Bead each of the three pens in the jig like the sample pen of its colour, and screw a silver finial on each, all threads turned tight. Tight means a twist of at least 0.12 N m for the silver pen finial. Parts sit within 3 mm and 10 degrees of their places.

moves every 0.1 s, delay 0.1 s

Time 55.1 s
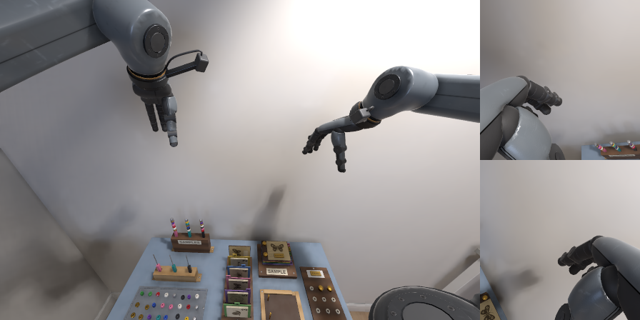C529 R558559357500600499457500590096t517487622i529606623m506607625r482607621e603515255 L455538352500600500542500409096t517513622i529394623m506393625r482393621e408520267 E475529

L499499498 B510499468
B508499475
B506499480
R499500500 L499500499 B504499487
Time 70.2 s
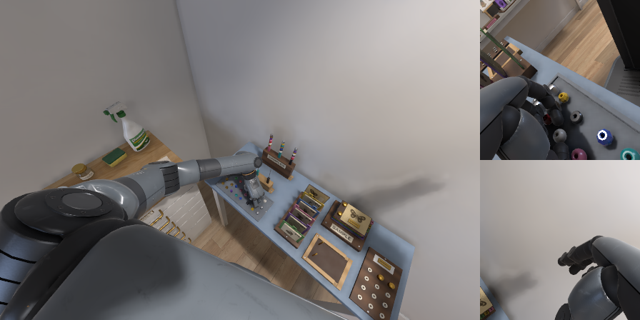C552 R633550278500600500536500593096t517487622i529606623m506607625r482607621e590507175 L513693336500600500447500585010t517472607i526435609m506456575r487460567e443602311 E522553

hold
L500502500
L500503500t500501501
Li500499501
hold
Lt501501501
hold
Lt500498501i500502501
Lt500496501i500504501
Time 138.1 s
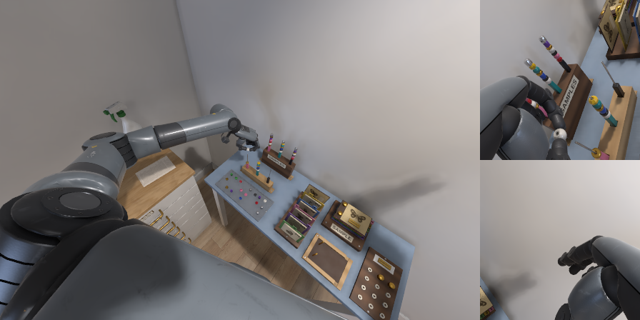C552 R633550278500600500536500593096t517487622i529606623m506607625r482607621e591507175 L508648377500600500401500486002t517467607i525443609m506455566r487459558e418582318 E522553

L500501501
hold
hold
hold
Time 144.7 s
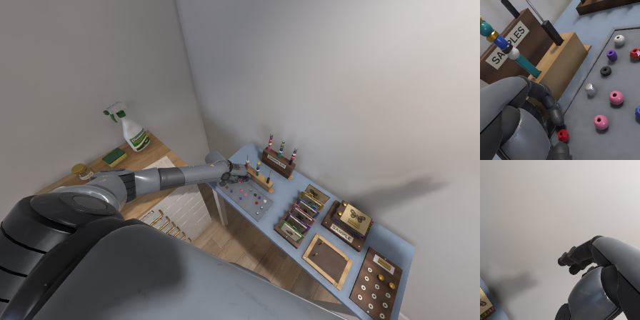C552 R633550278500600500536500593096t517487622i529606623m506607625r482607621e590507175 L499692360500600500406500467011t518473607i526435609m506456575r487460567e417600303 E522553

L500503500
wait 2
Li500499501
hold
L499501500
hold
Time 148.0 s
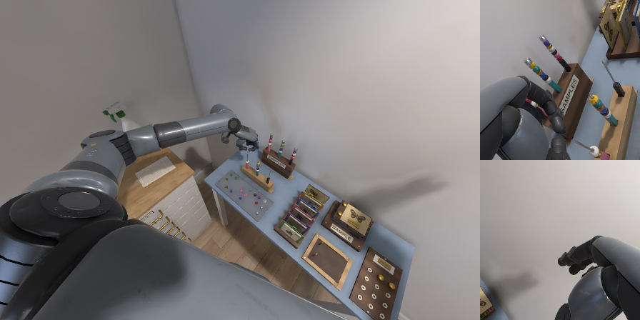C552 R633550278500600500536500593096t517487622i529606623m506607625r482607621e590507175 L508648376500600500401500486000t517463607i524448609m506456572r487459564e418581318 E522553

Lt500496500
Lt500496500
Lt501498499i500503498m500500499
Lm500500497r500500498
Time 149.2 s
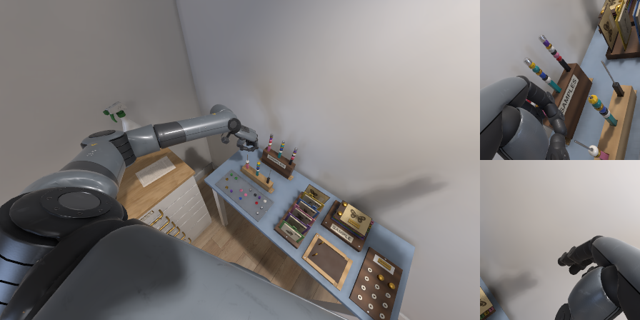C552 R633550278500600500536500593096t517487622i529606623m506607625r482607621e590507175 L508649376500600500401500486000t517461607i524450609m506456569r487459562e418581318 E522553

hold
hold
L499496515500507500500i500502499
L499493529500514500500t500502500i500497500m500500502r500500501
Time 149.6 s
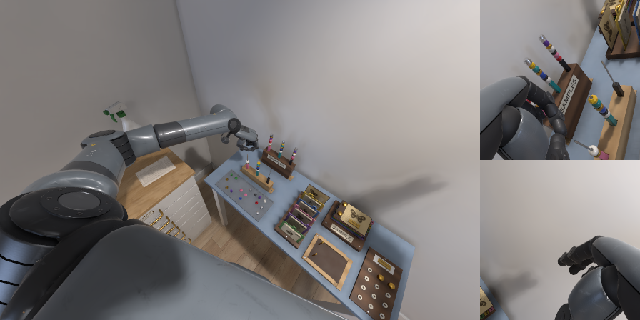C552 R633550278500600500536500593096t517487622i529606623m506607625r482607621e590507175 L508649377500600500401500487000t517461607i524450609m506456569r487459562e420581320 E522553

L501491534500517500500t500509500i501489500m500500505r500500504
L501491533500517500500t500512501i501486500m500500506r500500505
L501490531500516500500
L500492528500515500500t500505500
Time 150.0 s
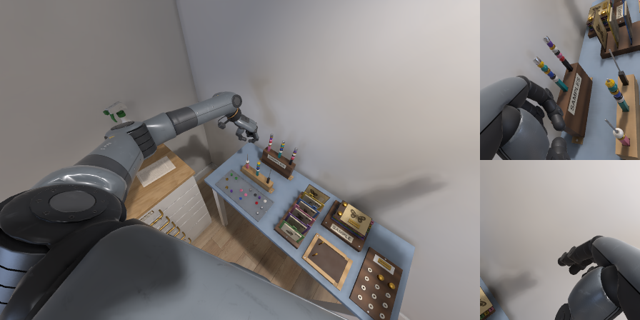C552 R633550278500600500536500593096t517487622i529606623m506607625r482607621e590507175 L507645391500600500401500512007t517470608i525438609m506456574r487459566e438578327 E522553

L500494519500511501500
L499497508
hold
L498501500501500500500
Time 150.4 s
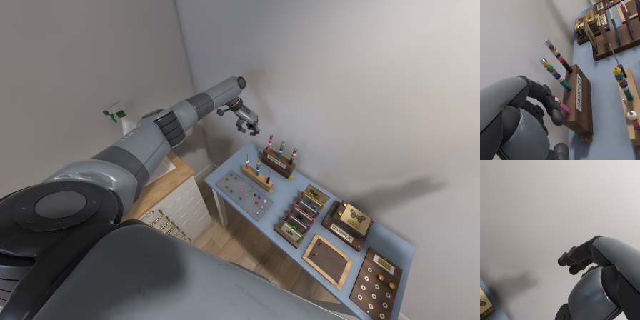C552 R633551278500600500536500593096t517487622i529606623m506607625r482607621e590507175 L508642398500600499403500525011t517473608i526435609m506456575r487459567e449574330 E522553

hold
hold
L494500495500498500500
L485500484500495500500
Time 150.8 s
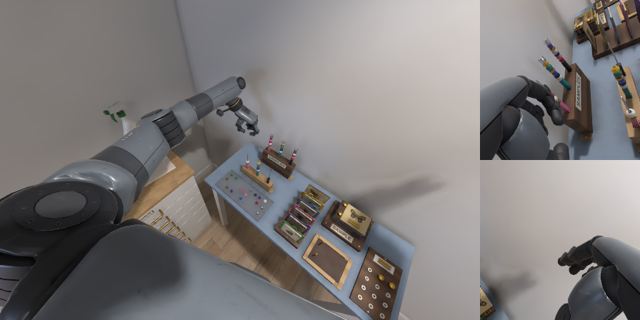C552 R633550278500600500536500593096t517487622i529606623m506607625r482607621e591507175 L508643398500600500403500525011t517473608i526435609m506456575r487459567e446575329 E522553

L476500475500492500500
L470499468500491500500e436502481
L468500464500490499500e438496477
L468501462499490499500e443492473
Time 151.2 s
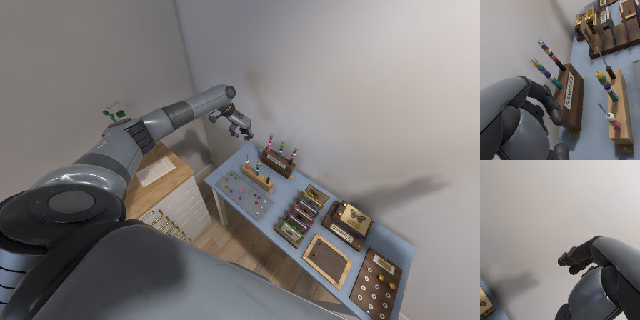C552 R633550278500600500536500593096t517487622i529606623m506607625r482607621e591507175 L497643387499600501401499513011t517473608i526435609m506456575r487459567e419576321 E522553

L469502462499490499500e449489471
L470503462500490500500e454485470
L470504462500490500500e459479470
L469504462499490500500
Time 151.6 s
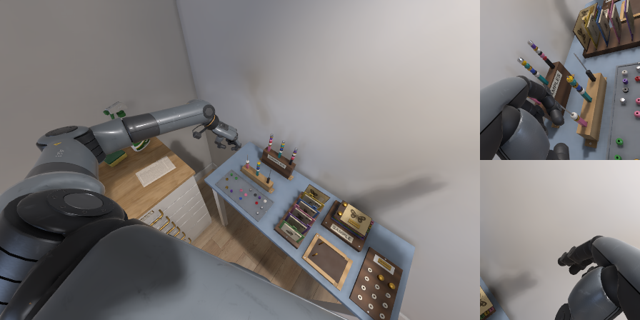C552 R633551278499600500536500593096t517487622i529606623m506607625r482607621e590507175 L483644370500600501400500497011t517473608i526435609m506456575r487459567e398569308 E522553

L468505462499490500500
L468506462499490500500
L469507463500490500500
L469508463500490500500
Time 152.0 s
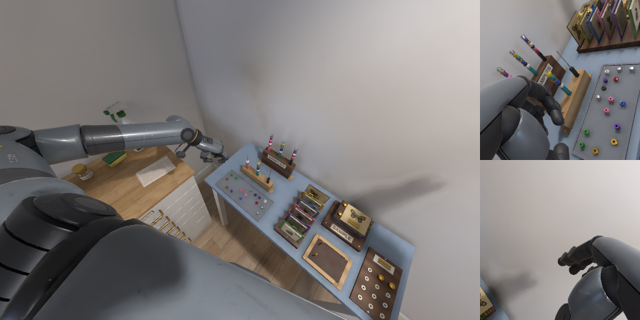C552 R633550278500600500536500593096t517487622i529606623m506607625r482607621e591507175 L469646354500600500402500481011t517473608i526435609m506456575r487459567e387555296 E522553

L469508463500490500500
L475506470500492500500
L482505478499494500500
L486504483499495500500
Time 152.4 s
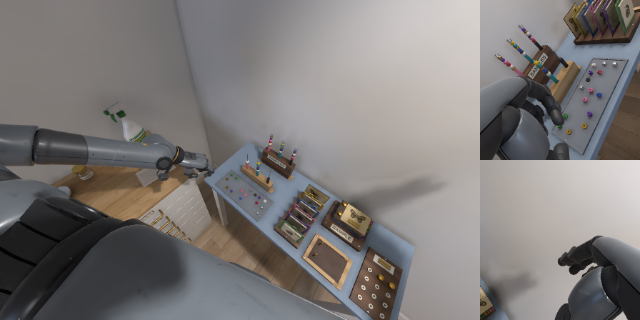C552 R633550278500600500536500593096t517487622i529606623m506607625r482607621e591507175 L457649340500600501405500468011t517473608i526435609m506456575r487459567e384540289 E522553

L486504486500495500500
L489503486500496500500
L495502490
hold
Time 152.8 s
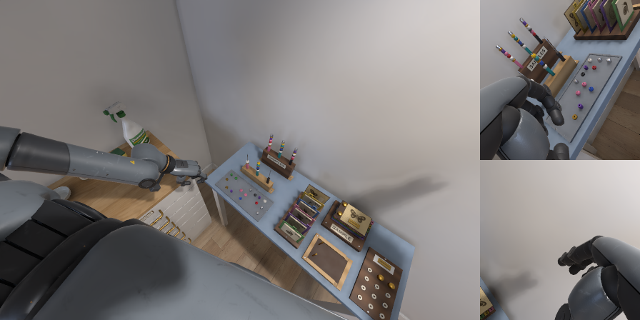C552 R633550278500600500536500593096t517487622i529606623m506607625r482607621e590507175 L452650333500600500407499462011t517473608i526435609m506456575r487459567e384535287 E522553

hold
hold
L500500500500500500500
L500500500
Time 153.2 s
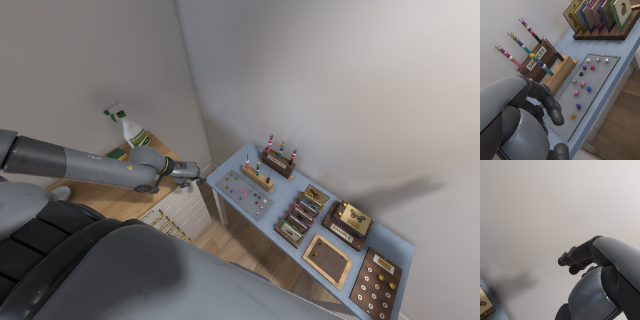C552 R633550278500600500536500593096t517487622i529606623m506607625r482607621e590507175 L452650333500600500408500462011t517473608i526435609m506456575r487459567e384535287 E522553

R503500494499499500500 L502502501502500500500
R508500487 L502505500504499500500
R511500483498498500500 L500507496505499501500e489521483
R511500482497498500500 L499506495506499501500e491521483
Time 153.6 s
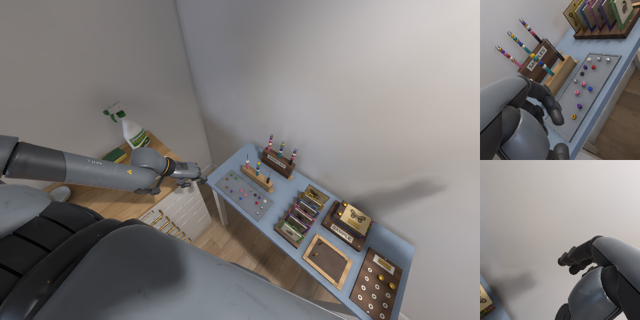C552 R635550275500600499535501594096t517487622i529606623m506607625r482607621e589508174 L452652333499600503408501461011t517473608i526435609m506456575r487459567e381541282 E522553

R512499482498498500500 L501506497507498501500e491522482
R517500475497497500500 L502511497509498502500e489535473
R523500466495496500500 L503514496512498503500
R527500461494495501500 L502516494514497503500
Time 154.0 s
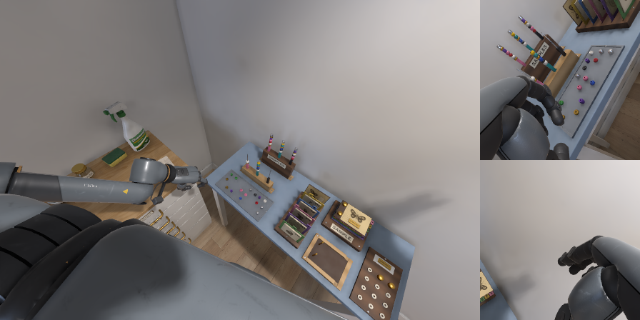C552 R642550265500600494531506595096t517487622i529606623m506607625r482607621e588509171 L453656332496599515409503459011t517473608i526435609m506456575r487459567e377556271 E522553

R527500459494495501500e506512495 L502516494514496503500
R527500459494495500500e507513495 L503516494514497503500
R528501460494496500500e505507498 L504516495514497503500
R528501461494496500500e504503501 L503517495514497503500
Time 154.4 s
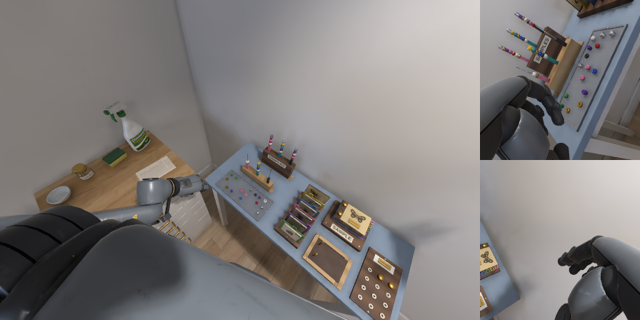C552 R654550247500599486524513596096t517487622i529606623m506607625r482607621e590513170 L453662331491593535411508456011t517473608i526435609m506456575r487459567e381578249 E522553

R526500462494495500500 L503517495514497503500
R526500461494495500500 L503517495514497503500
R527500460494495500500 L503517495514496503500
R527500460494496501500 L503517495513496503500
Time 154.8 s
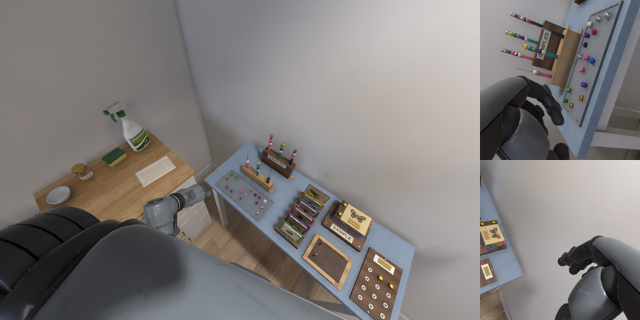C552 R666550230501598478517521596096t517487622i529606623m506607625r482607621e593514172 L454669329484583553412513454011t517473608i526435609m506456575r487459567e399596225 E522553

R526500463495496501500 L503516495513497503500
R517500476497497500500 L503511496508498502500
R506500492 L502504499503499500500
L499501501
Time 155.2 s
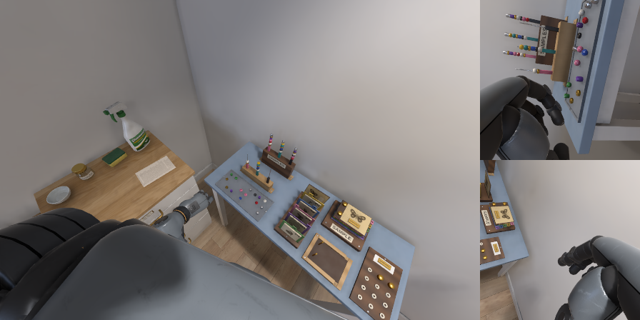C552 R674550217501596473512526596096t517487622i529606623m506607625r482607621e596514175 L455674328479574564414517452011t517473608i526435609m506456575r487459567e418603213 E522553

hold
hold
hold
hold
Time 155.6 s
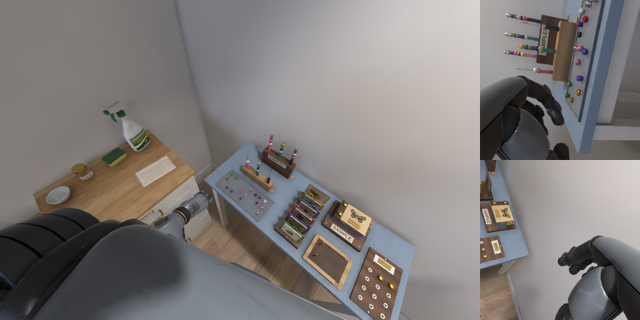C552 R675550217502596473512527596096t517487622i529606623m506607625r482607621e597514174 L455675327480574564414517452011t517473608i526435609m506456575r487459567e420603212 E522553

R502501499 L502498500
L501499500
hold
hold
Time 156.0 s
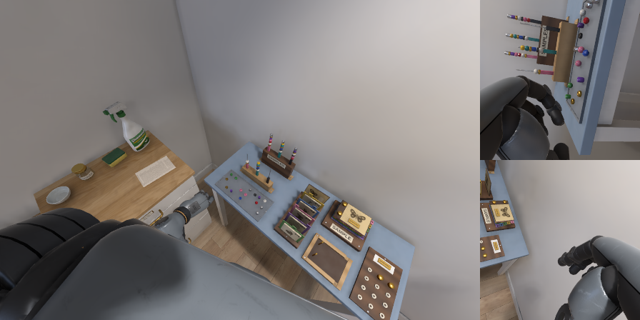C552 R675550217502596473512527596096t517487622i529606623m506607625r482607621e596514174 L455674327479574564414517452011t517473608i526435609m506456575r487459567e419603212 E522553

hold
R501501500
R501503500e501505499 L500502500
R500506500e501508499 L500506500e500506500
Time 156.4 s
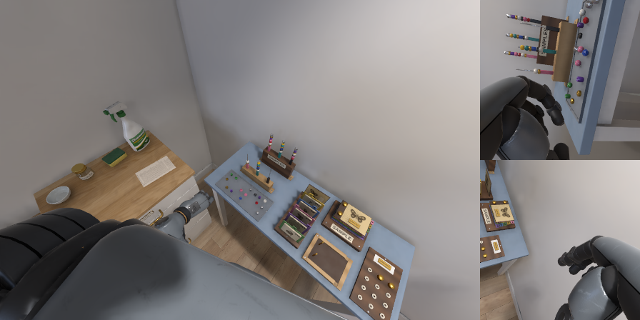C552 R675550217502596473512527596096t517487622i529606623m506607625r482607621e597515174 L455674327480574564414517452011t517473608i526435609m506456575r487459567e419603212 E522553

R499509500e500510500 L500510500e500510500
R499512500e500513500 L500512500e500513500
R500515500e501516500 L500515500e499516500
R500518500e501519500 L500519500e499518500
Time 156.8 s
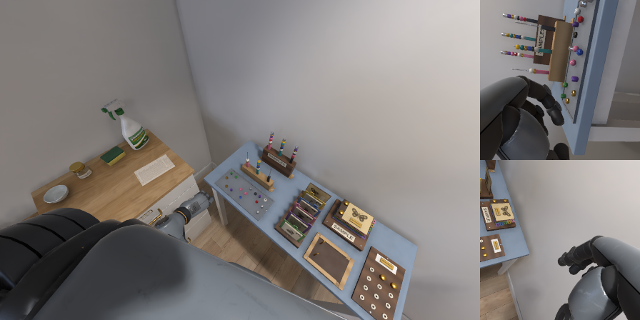C552 R675550217502596473512527596096t517487622i529606623m506607625r482607621e597516174 L455674327479574564414517452011t517473608i526435609m506456575r487459567e420604212 E522553

R500521500e500520500 L500521500e501521500
R500524500e500521500 L500524500e503522500
R500525500e500521499 L500525500e504523500
R500524500e500521499 L500523500e502522500
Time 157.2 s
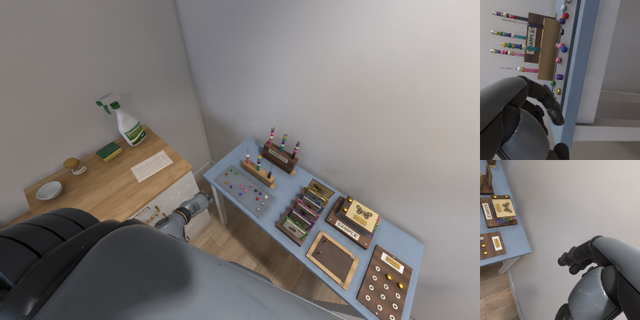C552 R675551217502596473512527596096t517487622i529606623m506607625r482607621e597516174 L455676327480574564414517452011t517473608i526435609m506456575r487459567e421605212 E522553

R500522500e500521500 L500522500e501521500
R500520500e500520500 L500521500e500521500
R500520500e500520500 L500520500e499520500
R500520500e500520500 L500520500e499520500
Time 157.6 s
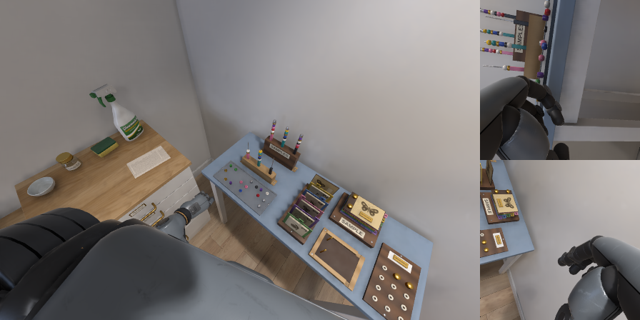C552 R675552217502596473512527596096t517487622i529606623m506607625r482607621e597516174 L455676327479574564414517452011t517473608i526435609m506456575r487459567e421605212 E522553

R499519501e500520500 L500519500e499520500
R499519500e500521500 L500520500e500520500
R500519500e500521500 L500520500e499520500
R500521500e500521500 L500520500e500521500
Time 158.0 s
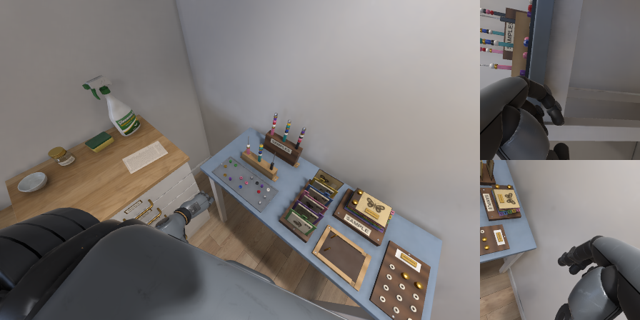C552 R675552217502596473512527596096t517487622i529606623m506607625r482607621e597516174 L455676327480574564414517452011t517473608i526435609m506456575r487459567e421605212 E522553

R500521500e500521500 L500520500e500521500
R500521500e500521500 L500522500e500521500
R500520500e500520500 L500521500e500521500
R500520500e500520500 L500520500e499520500
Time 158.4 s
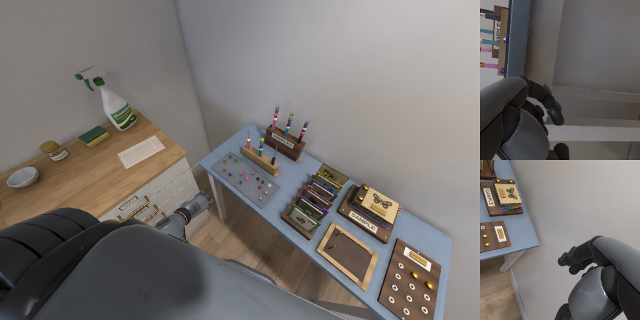C552 R675552217502596473512527596096t517487622i529606623m506607625r482607621e597516174 L455676327480574564414517452011t517473608i526435609m506456575r487459567e421605212 E522553

R500519500e500520500 L500520500e499520500
R500521500e500521500 L500521500e501521500
R500521500e500521500 L500521500e501521500
R500520500e500521500 L500520500e500521500
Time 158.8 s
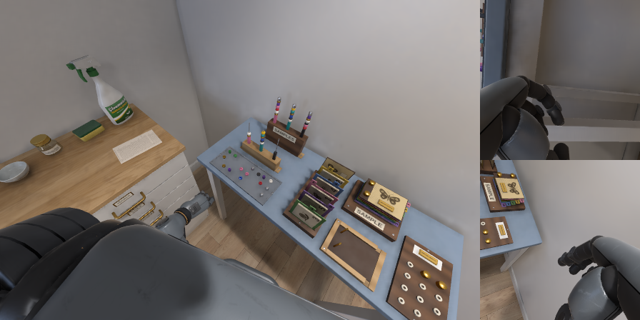C552 R675552217502596473512527596096t517487622i529606623m506607625r482607621e597516174 L455676327479574564414517452011t517473608i526435609m506456575r487459567e421605212 E522553

R500519501e500521500 L500519500e499520500
R499521501e500520500 L499521500e500521500
R499521500e500520500 L500521500e500521500
R500522499e500521500 L500522500e500521500
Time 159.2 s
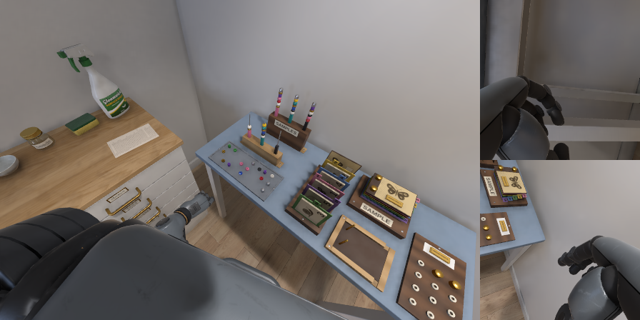C552 R675552217502596473512527596096t517487622i529606623m506607625r482607621e597516174 L455676327480574564414517452011t517473608i526435609m506456575r487459567e421605212 E522553

R500520500e500521500 L500521500e499521500
R500520500e500521500 L500520500e499521500
R500521500e500522500 L500521500e500521500
R500522500e500521500 L500522500e500521500
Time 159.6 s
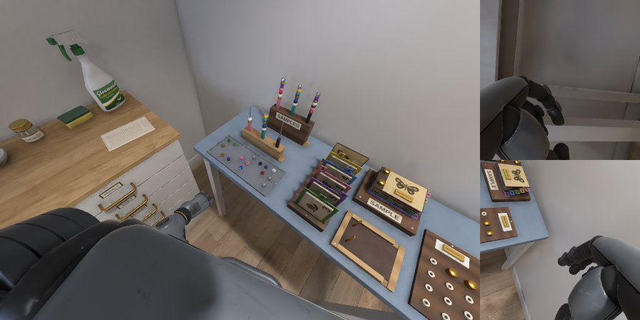C552 R675552217502596473512527596096t517487622i529606623m506607625r482607621e597516174 L455676327479574564414517452011t517473608i526435609m506456575r487459567e421605212 E522553

R500521500e500521500 L500521500e500521500
R500520500e500521500 L500520500e500521500
R500521500e500521500 L500521500e500521500
R500521500e500521500 L500522500e500521500
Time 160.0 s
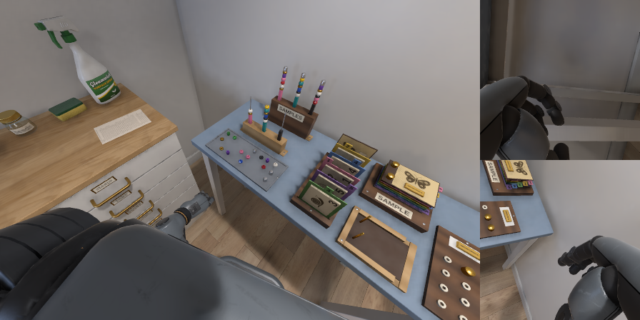C552 R675552217502596473512527596096t517487622i529606623m506607625r482607621e597516174 L455676327479574564414517452011t517473608i526435609m506456575r487459567e421605212 E522553

R500521500e500521500 L500521500e500521500
R500519500e500521500 L500519500e499520500
R500519500e500521500 L500519500e499520500
R500521500e500520500 L500521500e500521500
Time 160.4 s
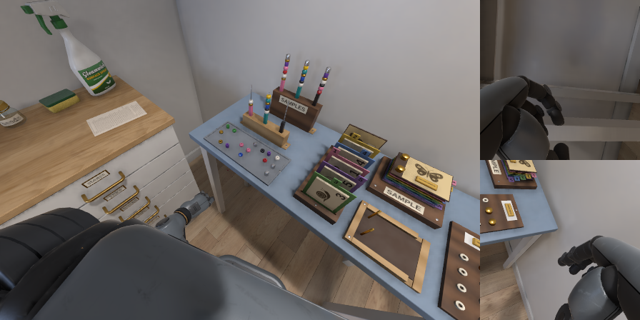C552 R675552217502596473512527596096t517487622i529606623m506607625r482607621e597516174 L455676327479574564414517452011t517473608i526435609m506456575r487459567e421605212 E522553

R500522501e500521500 L500522500e500521500
R499519500e500521500 L500519500e499520500
R499515500e501520501 L500515500e496518500
R500512500e501517501 L499513500e495515500
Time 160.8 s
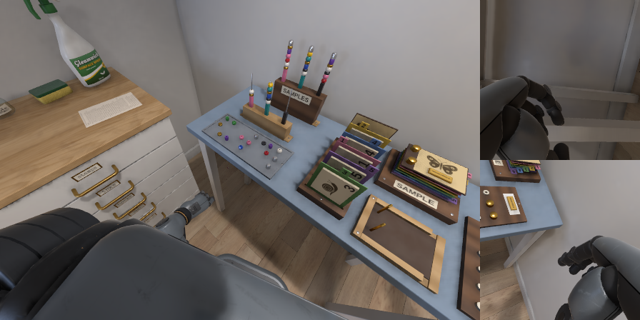C552 R675551217502596473512527596096t517487622i529606623m506607625r482607621e597516174 L455675327479574564414517452011t517473608i526435609m506456575r487459567e420604212 E522553

R500509500e501512501 L500510500e498511500
R500506500e500506500 L500506500e500506500
R500503500e500502500
hold
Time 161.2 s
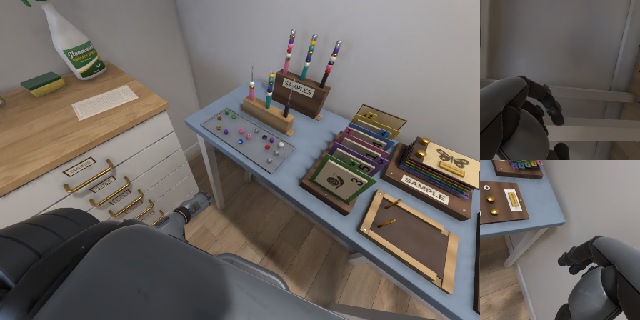C552 R675550217502596473512527596096t517487622i529606623m506607625r482607621e597515174 L455674328479574564414517452011t517473608i526435609m506456575r487459567e419603212 E522553

L500501500
hold
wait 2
R500502500 L500502500
R500505500e500505500 L500505500e500505500
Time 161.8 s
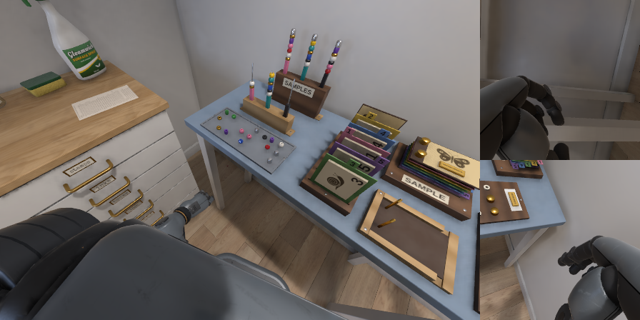C552 R675550217502596473512527596096t517487622i529606623m506607625r482607621e597515174 L456674327480574564414517452011t517473608i526435609m506456575r487459567e420603212 E522553

R500508500e500509500 L500508500e499508500
R500511500e500512500 L499511500e499511500
R500513500e500514500 L500514500e500514500
R499517500e500517500 L500517500e500518500
